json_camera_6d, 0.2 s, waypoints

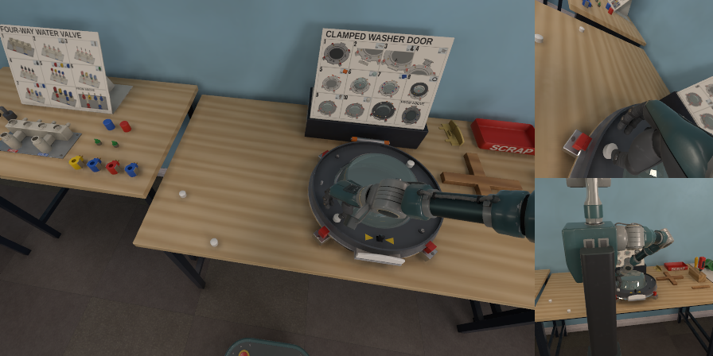R 202 94 780, 1 57 82, -59 -66 46, 31, tips 15 24 125, 24 70 126, 6 70 125, -10 41 60, -22 41 54. Base. Camera 1606, 0 -57 -82
{"arm": {"position": [0.202, 0.094, 0.780], "rotation": [-0.808, 0.490, -0.328, -0.589, -0.661, 0.464], "gripper": 0.031, "thumb": [0.015, 0.024, 0.125], "index": [0.024, 0.070, 0.126], "middle": [0.006, 0.070, 0.125], "ring": [-0.010, 0.041, 0.060], "little": [-0.022, 0.041, 0.054]}, "base": [0.000, 0.000, 0.000]}

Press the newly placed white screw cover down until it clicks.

{"arm": {"position": [0.197, 0.085, 0.784], "rotation": [-0.807, 0.496, -0.319, -0.590, -0.657, 0.470], "gripper": 0.031, "thumb": [0.015, 0.023, 0.125], "index": [0.024, 0.070, 0.126], "middle": [0.006, 0.070, 0.125], "ring": [-0.010, 0.039, 0.063], "little": [-0.021, 0.040, 0.058]}, "base": [0.000, 0.000, 0.000]}
